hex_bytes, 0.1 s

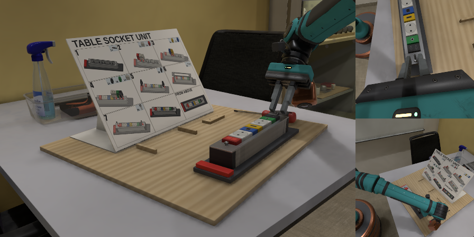R 254 249 850, -40 77 -51, -79 0 61, 19. Camera 335, -1 30 95, 100 3 0

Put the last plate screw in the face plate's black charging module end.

7F5803806804818805D3F
